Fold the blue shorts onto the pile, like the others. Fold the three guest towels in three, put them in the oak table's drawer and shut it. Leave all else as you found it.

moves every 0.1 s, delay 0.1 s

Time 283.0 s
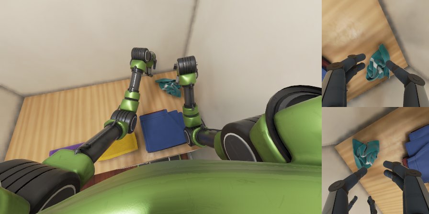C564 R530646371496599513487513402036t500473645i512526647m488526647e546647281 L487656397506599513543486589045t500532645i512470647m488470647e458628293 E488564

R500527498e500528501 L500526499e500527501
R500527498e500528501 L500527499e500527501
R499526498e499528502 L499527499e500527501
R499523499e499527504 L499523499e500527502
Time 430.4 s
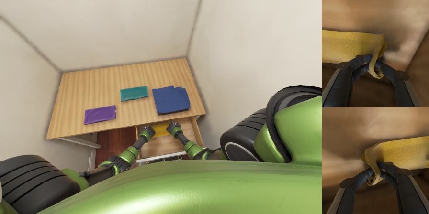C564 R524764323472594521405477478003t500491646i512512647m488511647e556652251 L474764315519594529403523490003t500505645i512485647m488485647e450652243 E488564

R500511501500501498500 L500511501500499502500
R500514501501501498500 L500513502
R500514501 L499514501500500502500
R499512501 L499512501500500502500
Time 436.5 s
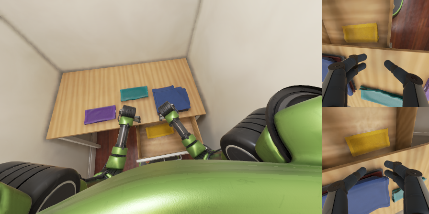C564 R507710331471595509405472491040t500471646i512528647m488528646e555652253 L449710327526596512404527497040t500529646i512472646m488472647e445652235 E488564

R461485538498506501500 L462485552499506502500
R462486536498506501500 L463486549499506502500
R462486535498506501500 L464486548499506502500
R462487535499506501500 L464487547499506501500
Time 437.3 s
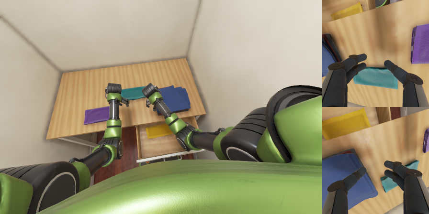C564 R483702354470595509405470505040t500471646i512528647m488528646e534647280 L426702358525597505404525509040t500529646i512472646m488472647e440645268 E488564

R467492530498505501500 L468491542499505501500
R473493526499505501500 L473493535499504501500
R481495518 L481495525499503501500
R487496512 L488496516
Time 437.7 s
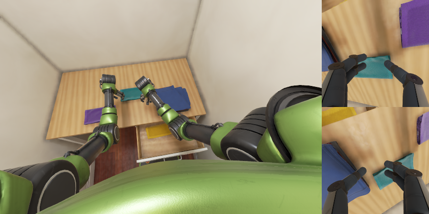C564 R473700363470595509405469511040t500471646i512528647m488528646e526641290 L417700370525597502404525514040t500529646i512472646m488472647e436638281 E488564

L494497508500501501500
hold
R500499500
hold
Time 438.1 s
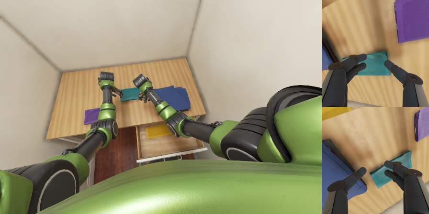C564 R471700364470595509406469511040t500471646i512528647m488528646e524640292 L415700373525597502404524515040t500529646i512472646m488472647e435636284 E488564

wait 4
R502499499 L502499499
hold
hold
hold
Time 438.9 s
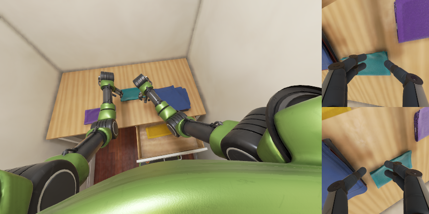C564 R471700365470595510406469511040t500471646i512528647m488528646e525640293 L415700373524597502404524515040t500529646i512472646m488472647e435636284 E488564

hold
B501502504
B504508516
B508516533
B512523550
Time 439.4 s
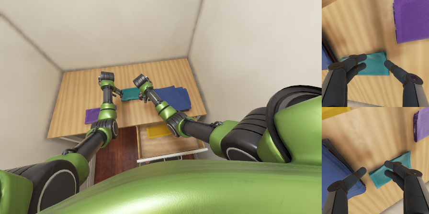C564 R471700365470595510406469511040t500471646i512528647m488528646e523640293 L415699373524597502404523515040t500529646i512472646m488472647e434636284 E488564

B515529561
B516533567
B516533567
B515530563
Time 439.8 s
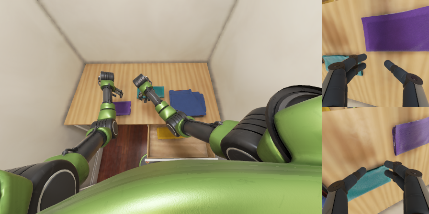C564 R471700364470595509406469511040t500471646i512528647m488528646e521640293 L415700373524597502404524514040t500529646i512472646m488472647e432636282 E488564

B513525553
B509518538
B504509520
hold
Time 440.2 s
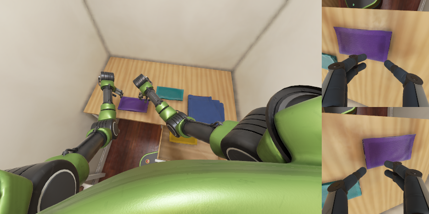C564 R473700364470595510405469511040t500471646i512528647m488528646e527640292 L416700373525597502404524515040t500529646i512472646m488472647e438637283 E488564

hold
hold
hold
hold
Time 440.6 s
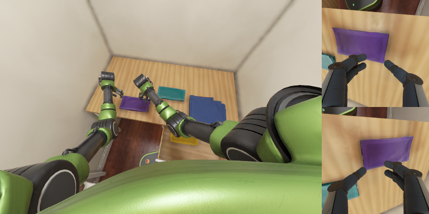C564 R471700365470595510406469511040t500471646i512528647m488528646e523640293 L415700373524597502404524515040t500529646i512472646m488472647e434636284 E488564

hold
hold
hold
hold
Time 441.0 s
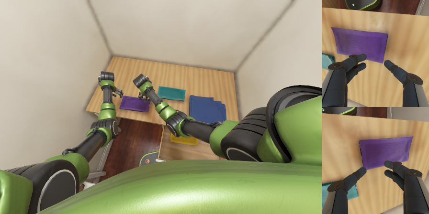C564 R472700365470595510406469511040t500471646i512528647m488528646e525640292 L416700373525597502404524515040t500529646i512472646m488472647e436636284 E488564

hold
hold
hold
hold
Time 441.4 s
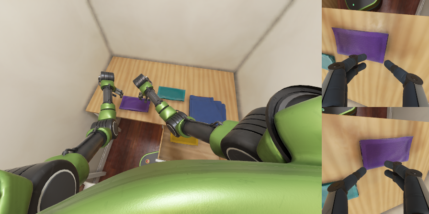C564 R471700365470595510406469511040t500471646i512528647m488528646e524640293 L415700373524597502404524515040t500529646i512472646m488472647e435636284 E488564

R500502499 L500502499
R501509499e499508502 L501509499e500507502
R501518499e499517502 L501518499e500516502
R501527499e499525502 L501527499e500524502
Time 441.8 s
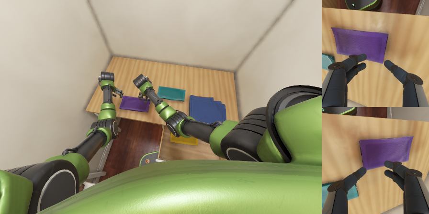C564 R471700365470595510406469511040t500471646i512528647m488528646e525641293 L415700373524597502404524515040t500529646i512472646m488472647e435637284 E488564

R501532499e499527502 L501531499e500527502
R501531499e499527502 L501531499e500527502
R501527499e499527502 L501527499e500527502
R501518499e499525501 L501518499e500524502
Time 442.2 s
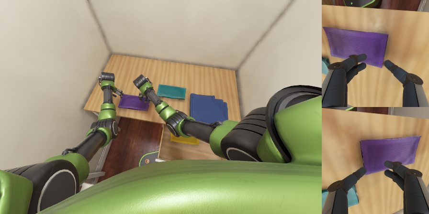C564 R471701365470595509406469511040t500471646i512528647m488528646e525641292 L415702373524597502404524515040t500529646i512472646m488472647e435637284 E488564

hold
hold
hold
hold
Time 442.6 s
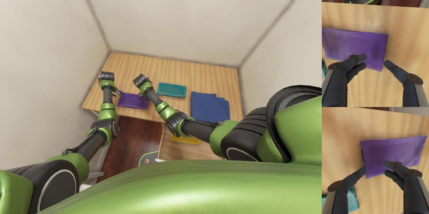C564 R471700365470595510406469511040t500471646i512528647m488528646e525640292 L415700373524597502404524515040t500529646i512472646m488472647e435636284 E488564

R501502499500500499500 L501501499
R501504500499500498500 L501503500500500501500
R501508501498500496500 L502507501499500502500
R502511502497500494500 L502512503498500504500
R502517502496501492500 L503517504498500505500
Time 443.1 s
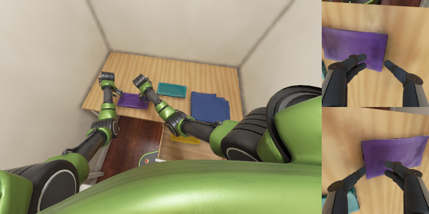C564 R472701365472596509405471512040t500471646i512528647m488528646e524639294 L415701373524597502404523515040t500529646i512472646m488472647e435636285 E488564

R502521502495501490500 L503522504497500506500
R502524501495501491500 L503524502498500506500
R502525500496500493500 L502525501498500505500
R501523499 L502523500
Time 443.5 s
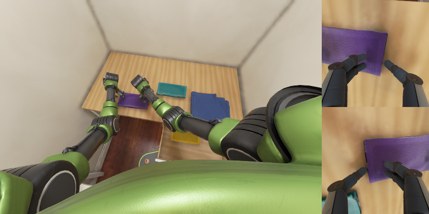C564 R472708366482598503403482514040t500471646i512528647m488528646e518633300 L416708375517598498403518514040t500529646i512472646m488472647e437633289 E488564

R501519499 L501519499
R501514499 L501513499
R501509499 L501509498
hold
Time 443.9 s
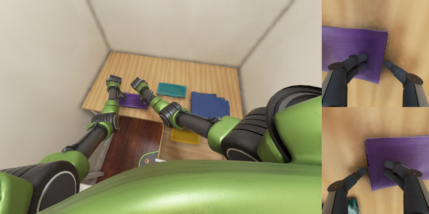C564 R472714366484599502402484514040t500471646i512528647m488528646e516631302 L416714375516599497402516514040t500529646i512472646m488472647e437631291 E488564

Ri500500499
hold
hold
Rt500505500i500495500m500496500
Ri500496500 Li500499501
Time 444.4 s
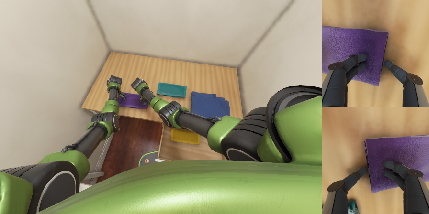C564 R472715366484599502402484514039t500472646i512528646m488527646e515630303 L416715375516599498402516514039t500529646i512472646m488472646e437631292 E488564

Rt500505500i500496500m500496500
Rt500505500i500495500m500495500
Rt500505500
Rt500505500i500495500m500495500 L501500499
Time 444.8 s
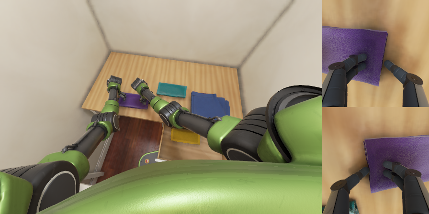C564 R472715366484599502402484514029t500478646i512525647m488524647e516630303 L416715375516599498402516514040t500529646i512472647m488472646e437631292 E488564

Rt500505500i500495500m500495500
Rt500505500i500494500m500495500
Rt500505500i500494500m500494500
Rt500505500i500493499m500493499
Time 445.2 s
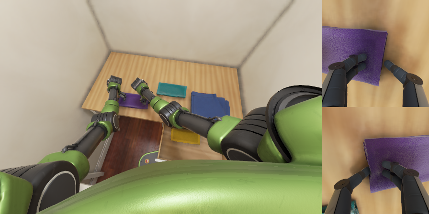C564 R472715366484599502402484514021t500484646i512522647m488522647e515630303 L416715375516599498402516514040t500529646i512472647m488472647e437631292 E488564

Rt500505500i500493499m500493499
Rt500506500i500493499m500493499 Li500500499
Rt500506499i500493499m500493499 Lt500501500
Rt500507499i500493499m500498499
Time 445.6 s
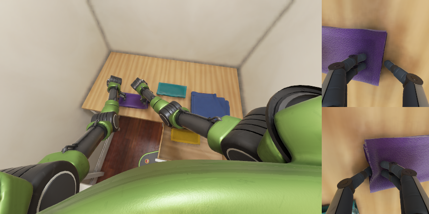C564 R472715366484599502402484514015t500487646i512520648m488520648e515630303 L416715375516599498402516514041t500529646i512471647m488471647e437631292 E488564

Rt500502499i500497499m500497499 Lm500501500
Rt500506498i500493498m500493498 Li500501500
Rt500510495i500489496m500488496 Lm500502500
Rt500513494i500487496m500486496
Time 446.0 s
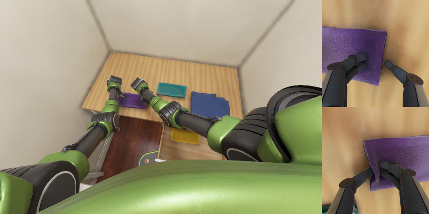C564 R472715366484599502402484514006t500494644i512518647m488517647e515630303 L416715375516599498402516514041t500529645i512471646m488471647e437631292 E488564

Ri500488496 Li500502500
R502501499500500499500t500508496
L500500499
Li500503500
hold
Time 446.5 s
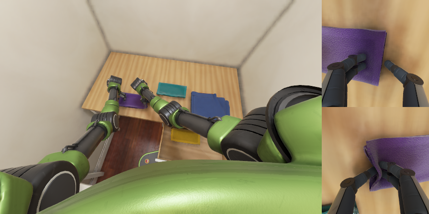C564 R472715366484599502402484514003t500496643i512516647m488515646e515630303 L416715375516599498402516514041t500529645i512471646m488471647e437631292 E488564

Lm500503500
Li500503500
Lt500499500
hold
L501500499t500495500i500506500m500506500
hold
L502500499t500495500m500506499
L503500499t500495500i500507499m500507499
L503500498t500495500
